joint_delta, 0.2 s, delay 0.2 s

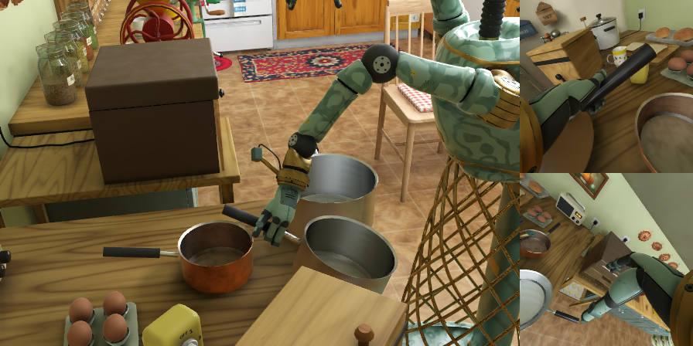R joints 163 -3 40 54 -30 -80 34, 414 -37 486, 0 0 -100, 100 0 0, 81, tips 13 -10 103, 18 89 104, 3 90 105. L joints 113 -9 -13 77 -54 -35 161, 512 304 121, 46 9 -89, 18 -98 -1, 0, tips 52 -83 65, 18 -39 68, 4 -41 66. Torso joints 678. Camera 431 1147 770, 8 -86 -51, -100 -7 -4

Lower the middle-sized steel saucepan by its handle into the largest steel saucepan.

R503503500506500502501500 L562496538494526409390500t501503502i500500498m500500498
